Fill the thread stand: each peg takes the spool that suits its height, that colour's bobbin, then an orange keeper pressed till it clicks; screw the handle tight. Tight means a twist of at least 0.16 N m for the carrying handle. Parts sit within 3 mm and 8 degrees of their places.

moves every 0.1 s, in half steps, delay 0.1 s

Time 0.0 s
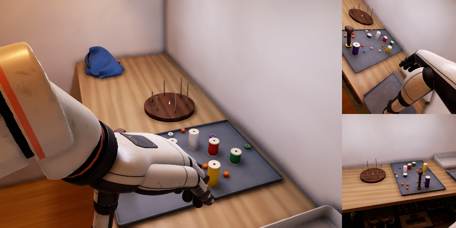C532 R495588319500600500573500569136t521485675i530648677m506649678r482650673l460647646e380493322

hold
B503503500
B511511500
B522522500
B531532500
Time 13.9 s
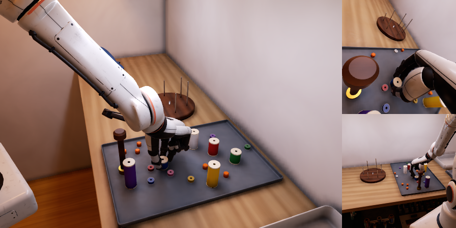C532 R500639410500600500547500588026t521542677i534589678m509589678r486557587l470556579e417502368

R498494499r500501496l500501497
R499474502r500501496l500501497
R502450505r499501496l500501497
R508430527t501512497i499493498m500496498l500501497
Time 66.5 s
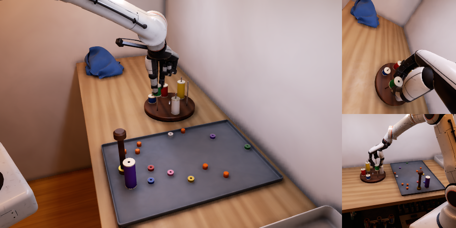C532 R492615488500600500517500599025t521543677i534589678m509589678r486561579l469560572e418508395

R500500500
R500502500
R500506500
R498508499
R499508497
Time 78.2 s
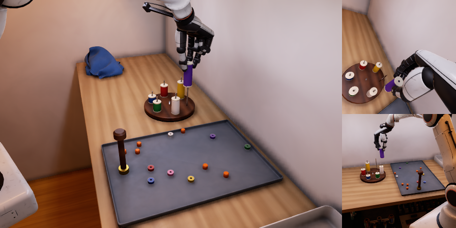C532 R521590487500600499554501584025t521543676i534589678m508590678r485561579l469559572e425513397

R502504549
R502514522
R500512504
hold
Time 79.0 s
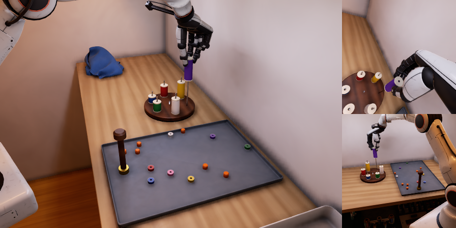C532 R522591500500600500554500584025t521543676i534590678m508590678r485561579l469559572e428520404

R500496496
hold
hold
hold
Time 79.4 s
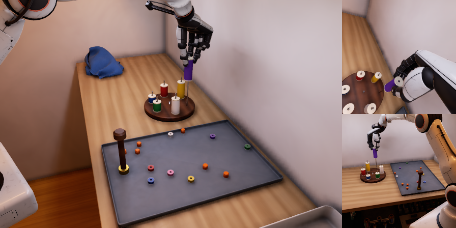C532 R522591499500600500554500584025t521543676i534590678m508590678r485561579l469559572e428520403

R499500497
R500502496
R502506497
R501508498
R499508497
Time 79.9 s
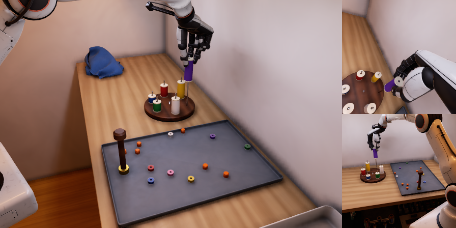C532 R523592499500600500554500584025t521543676i534590678m508590678r485561579l469559572e428520403

R498508496
R498506499
R498502499
hold
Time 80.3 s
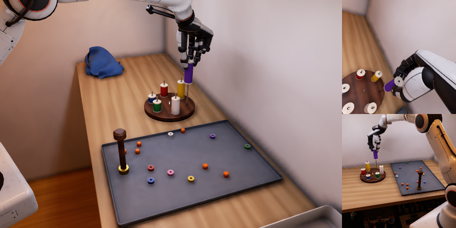C532 R523594499500600500554500584025t521543676i534590678m508590678r485561579l469559572e429520404

hold
hold
R499516497
R499538497
R498558499
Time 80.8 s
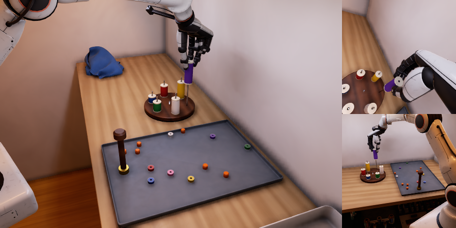C532 R523595499500600500554500584025t521543676i534590678m508590678r485561579l469559572e429520404

R498568499500500500500
R498572499
R499570497
R499556497
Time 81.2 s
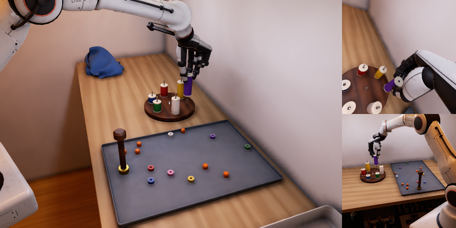C532 R523610499500600500554500584025t521543676i533589678m508590678r485561579l469559572e431523405

R499544497
R499526497
R498512499
R498502499
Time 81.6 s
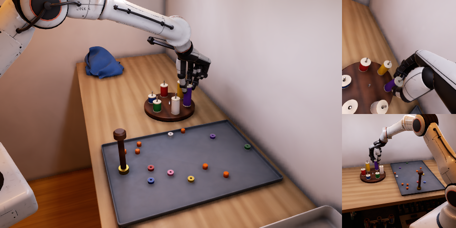C532 R523621499500600500554500584025t521543676i533589678m508590678r485561579l469559572e432525406

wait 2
Rt501509498i499494499m500496499
Rt500503499i500498499m500499499
Rt500499500i500501500m500501500l500500501
Rt500499500i500502500l500500501
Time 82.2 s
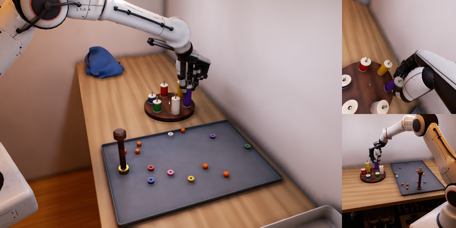C532 R523621499500600500554500584026t521542677i534589678m508590678r485561579l469559572e432525406

Rt500499500i500502500m500502500l501500500
Rt500498500i500503500m500503500l501500500
Rt501494500i500506500m500507500r500499502l501499501
Rt501493500i500507500m500507500r500500505l500499502
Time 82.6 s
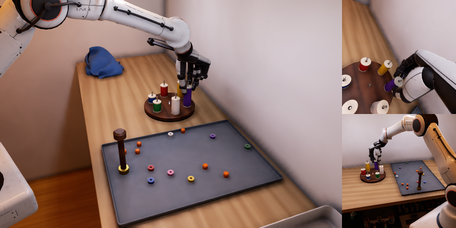C532 R523621499500600500554500584030t520540677i534592678m508592678r485561579l469559573e432525406

Rt501495500r500498505l501496505
Rr500498509l501497508
R499492497r500498508
R499466497r500501505l501500505
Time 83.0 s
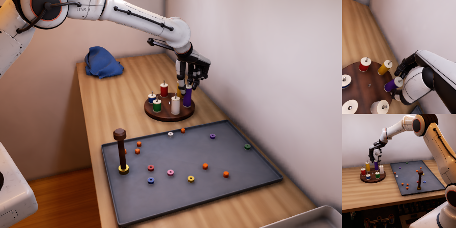C532 R523621499500600500554500584043t521534677i534599678m508599678r485559586l469556578e432525407

R499438497r500500503
R501424498r500499502l501500503
R498430499r500499502
R498456499r500499502
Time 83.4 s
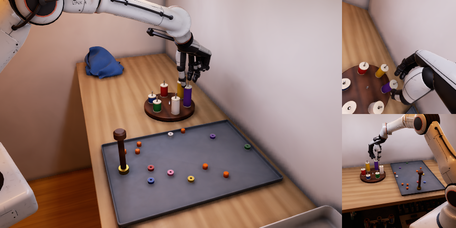C532 R523610499500600500554500584044t521534677i534599678m508599678r486558592l470555583e430522405

hold
hold
hold
hold
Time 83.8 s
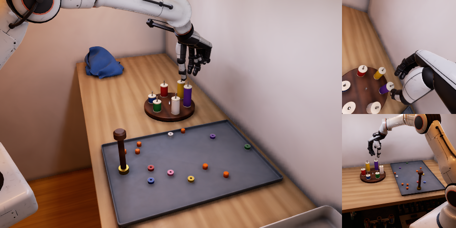C532 R523605499500600500554500584044t521534677i534599678m508599678r486557594l470555585e430521404

Rt500495501i499507502m500494497
Rt499480503i496524503m499476480
Rt500465502i492537501m499467457
Rt501462499i491539497m500473443
Rt501469495i492526495m501488451
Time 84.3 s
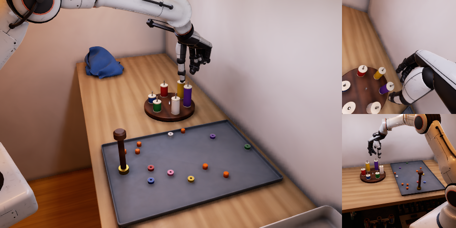C532 R523605499500600500554500584062t521515680i530622681m507575657r486557594l470555585e430521404

Rm501497477
Rm501497490
Rm501499495
Rt500499500
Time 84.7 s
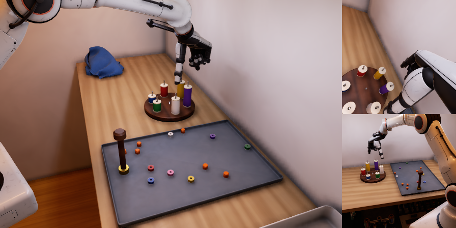C532 R523605499500600500554500584099t522485675i522648676m508562611r486557594l470555585e430521404

hold
hold
R495496484t500509502i500498501
R490496469t500512502i499492502
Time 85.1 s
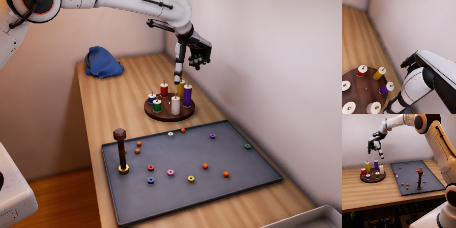C532 R523605499500600500554500584100t521484675i522648676m509562606r486557594l470555585e430521404

R487498454t499511501i499488502
R484504443t500511500i500489500
R483506437t500510499i500495498
R483508437t500511500
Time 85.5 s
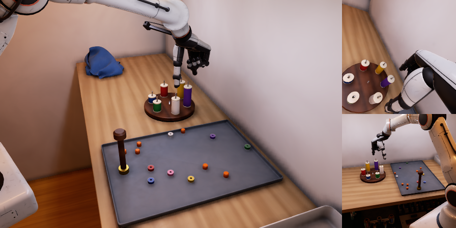C532 R520606490501600500554499584079t521497677i521633680m509562606r486557594l470555585e426515399

R482510439t500512500i500495499
R481512441t500513500i500490500
R482512439t500511500i500487500
R482512439500500500500t500508498i500488500
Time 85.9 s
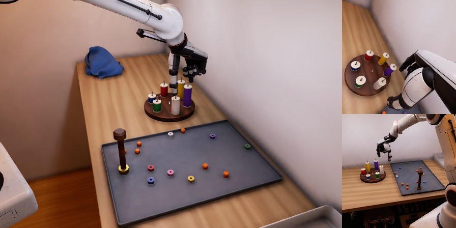C532 R516608477501600501554499584060t521512677i522626678m509562606r486557594l470555585e421509392

R483512437t500508492i500488493
R482512439t500509486i500488487
R482512439499502502500i501488480
R482512439i502489485
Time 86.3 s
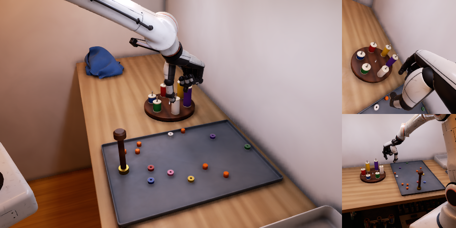C532 R513611464502600501554498584039t522525669i522608671m509562606r486557594l470555585e416504385

R482514439t502506491i502489492
R481514441t503511492i502490498
R482512439t502512494i501495500
R483512440500500500500t501508498i501496500
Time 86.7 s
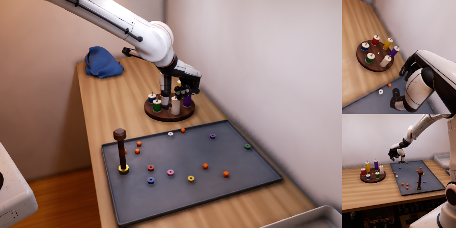C532 R509614451501600501555498583024t524533657i524594657m509562606r486557594l470555585e412501380

R482514439t500505499i500498500
R482514439
R481514441
R482516442t500498500i500498500r500500499
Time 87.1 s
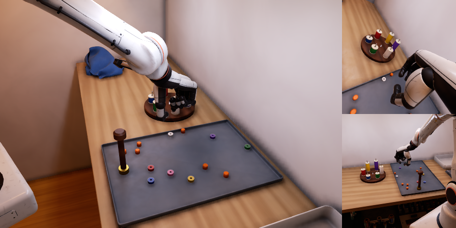C532 R505617438502600502555497583013t524542655i525591657m509562606r486557594l470555585e408499375

R482518439499500502500t500501499i500496498m500500497r500500497l500500498
R483516440t500498500i500499500m499500500r501500500l501500500
R483516440500502500500t501501500i500501500r500500501
R481520441t500501501l500500501
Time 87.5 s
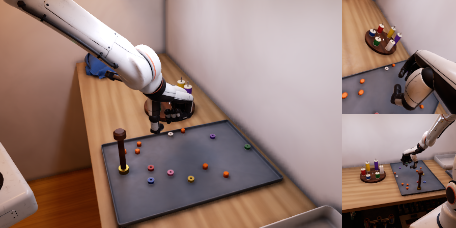C532 R501621425502600502555497583012t524542654i525588655m509562604r486557592l470555584e405498371

R482520442
R482520442499500502500
R482522442
R483524444
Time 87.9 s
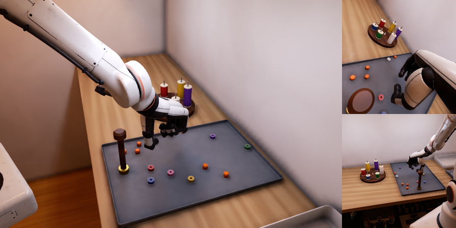C532 R498625412502600503556496583012t524543655i525590656m508562605r486557594l469555585e403497367

R483528444
R483530444
R484534447
R485536453500500500500
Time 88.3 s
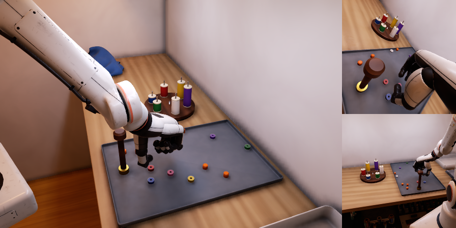C532 R494631400502600503556496583012t524543655i525590656m508562606r486557594l469555585e404497365

R488540464
R492538477
R494532490
R498522496
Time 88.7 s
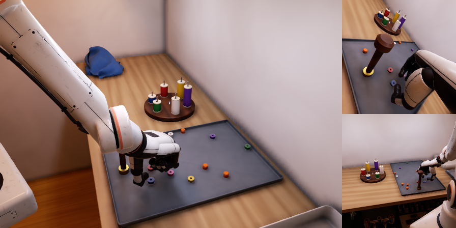C532 R492640392502600504556496583012t524543655i525590656m508562606r486557594l469555585e409499362

hold
R500502500
hold
hold
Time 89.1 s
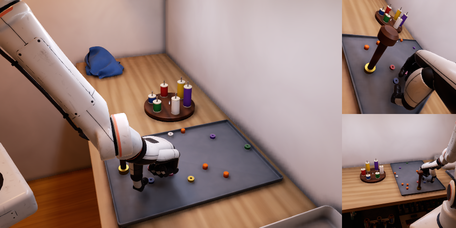C532 R492643391502600503556496583012t524543655i525590656m508562606r486557594l469555585e412500362

hold
hold
R497498501
R498498503
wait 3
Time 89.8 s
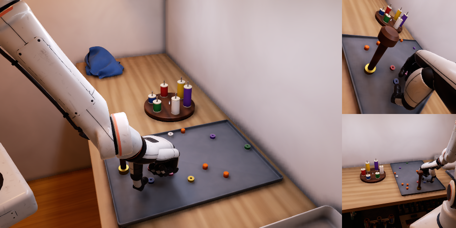C532 R492643392502600503556497583012t524543655i525590656m508562606r486557594l469555585e412499362

R502506504
R504512509
R502518508
R501520503
R500514500
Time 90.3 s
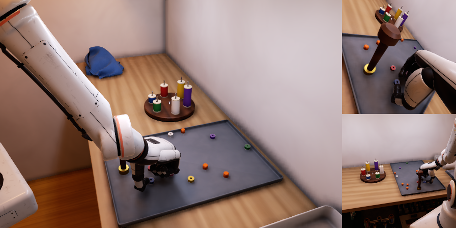C532 R492645393502600503556497583012t524543655i525590656m508562606r486557594l469555585e414501363

hold
hold
hold
R498500499
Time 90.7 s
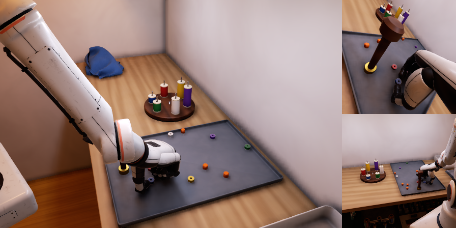C532 R492647393502600503556497583012t524543655i525590656m508562606r486557594l469555585e416501363

R498504499
R500506500
R500506500
R498498499
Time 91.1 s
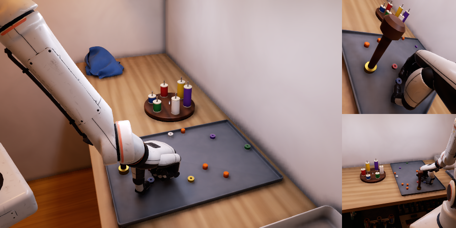C532 R493648393502600503556496583012t524543655i525590656m508562606r486557594l469555585e417502363

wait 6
R500500500
hold
hold
Rt500503500i500498500
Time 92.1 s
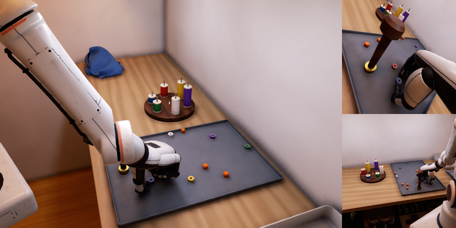C532 R493648393502600503556497583012t524543655i525590656m508562606r486557594l469555585e417502363

Rt500505500i500496500
Ri500495500
Rt500503500i500495500
Rt500502500i500495500
Rt500499499i500499499
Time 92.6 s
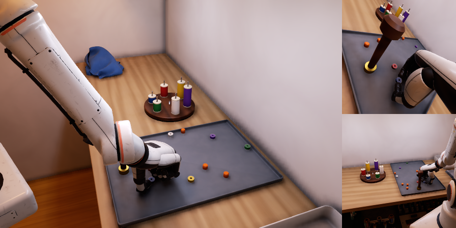C532 R493648393502600503556496583005t524547655i525586657m508561605r486557594l469555585e417502363

Rt501501498i501497498m500500497r500500497l501501497
Rt501503498i501496498m501500495r500500496l501501496
Rr500500496
Rt500505499i500496499m500500495r500500496l501501496
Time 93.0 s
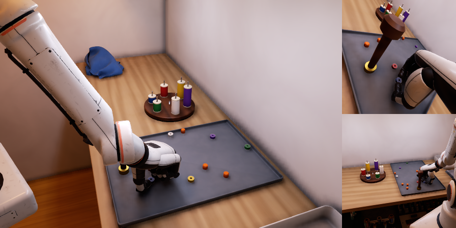C532 R493648393502600503556496583005t525547654i526585656m509561601r486557591l470556582e417502363

Rm500500495r500500496
Rr500501496l501501497
Ri501495498m500500496r500501496l500501497
R497496501m500500496r500501496l500501497
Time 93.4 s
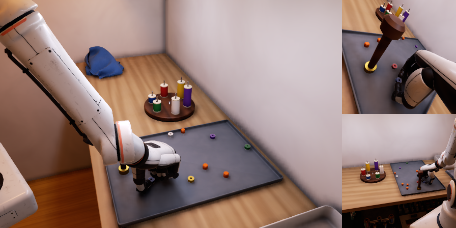C532 R493648393502600503556496583004t524548654i525585656m509561596r486558586l470557578e417502363

R497476501
R500450504m500501496r500501496l500501497
R500426521
R497416542499498502500
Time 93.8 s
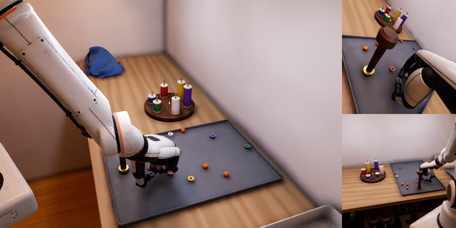C532 R493641394502600503556496583004t524548654i525585656m509562591r486559582l469559574e412500363

R494422563499496502500t501505498m500502498r499502498l500501499
R494440579500496500500
R496454592500494500500
R495464598502494501500
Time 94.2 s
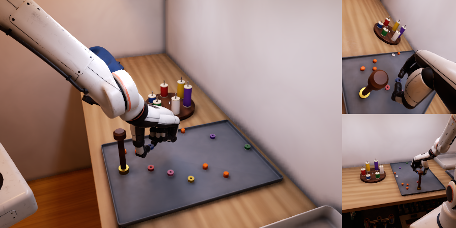C532 R492626409502600502554497584005t525548654i525585656m509564589r486560580l469560573e400496366

R493472602502492501500
R493480602503492499500
R493486602503492499500
R494488604503492499500
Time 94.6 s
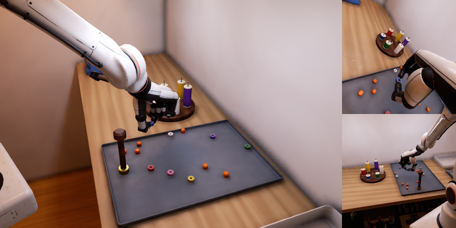C532 R490621431501600502549498587005t525548654i525585656m509564589r485560580l469560573e399496370

R495492603503490499500
R492494603503490499500
R493496602503492499500
R495496603504492500500
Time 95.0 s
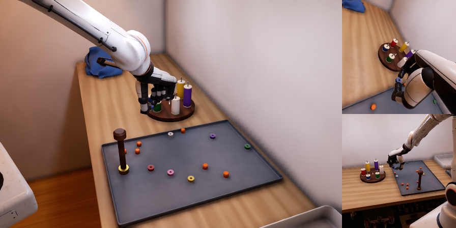C532 R489619454501600501543498590005t525548654i525585656m509564589r485560580l469560573e404498377

R494498604504490500500
R493500602504492498500
R494502604504492498500
R493504602503492499500
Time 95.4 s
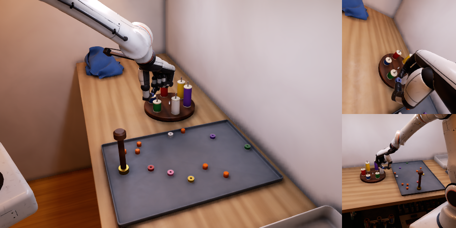C532 R488619477501600502537498593005t525548654i525585656m509564589r485560580l469560573e410502387

R494508600503494499500
R494514600503494499500
R495524587
R496530567505496498500
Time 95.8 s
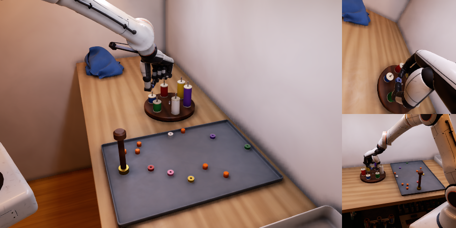C532 R487622499500600501532499595005t525548654i525585656m509564589r485560580l469560573e415509399

R497532537505498498500
R499528513
R500516500
hold
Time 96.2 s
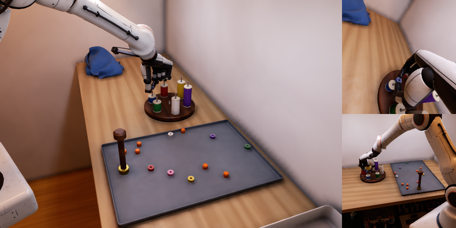C532 R486629507501600502531497595005t525548654i525585656m509564589r485560580l469560573e419515406

hold
hold
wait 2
R502498497
hold
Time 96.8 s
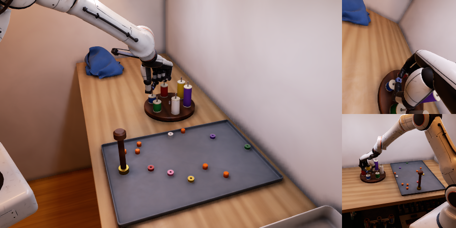C532 R487629507501600503531497595005t525548654i525585656m509564589r485560580l469560573e419515406

hold
R499498497
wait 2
R499500497
R499502497
R499506497
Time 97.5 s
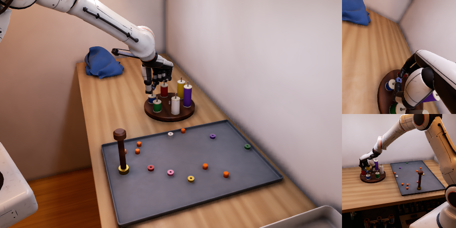C532 R487629507501600503531497595005t525548654i525585656m509564589r485560580l469560573e419515406

R501506498
R499508497
R499508497
R499510497
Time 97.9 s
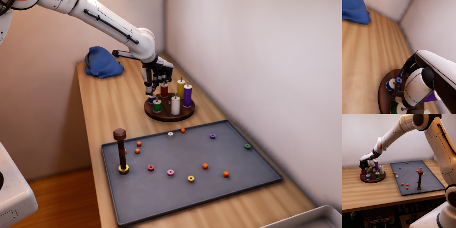C532 R487631506501600503532496595005t525548654i525585656m509564589r485560580l469560573e419515406

R498508499
R498508499
R499508497
R499508497
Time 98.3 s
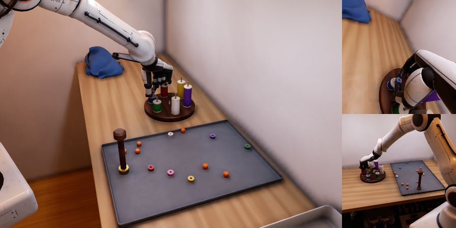C532 R487633507501600503531497595005t525548654i525585656m509564589r485560580l469560573e420516407

R501508498
R501508498
R499506497
R499504497
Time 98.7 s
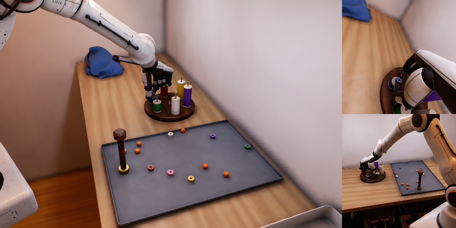C532 R487635506501600503531497595005t525548654i525584656m509564589r485560580l469560573e421517408

hold
Rt500504499r500501499
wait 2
Rt500502499i500498499
Rt500500499i500499500r500499500
Rt500499500i500501500
Rt500499500i500502500
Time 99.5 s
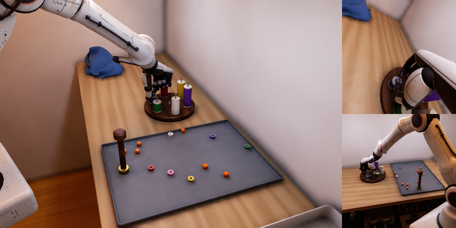C532 R487636506501600503531496595006t525547654i525584656m509564589r486560579l469560573e421517408

Rt500498500i500503500
Rt500497500i499503500
Rt500496500i499504500
hold
Rt500497501i499503501
Ri500501501
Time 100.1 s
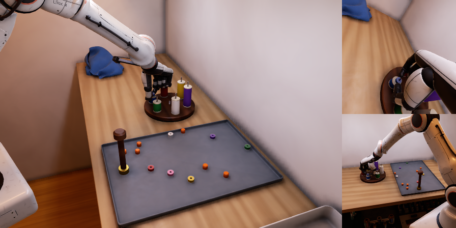C532 R487636506501600503531497595012t525544653i525589655m509564589r486560579l469560573e421517408

R499486497i500499500
R499462497
R500444475i500499500m500499505r500499502l501498503
R502442439t500501500i500501500m500497510r500499505l500498504
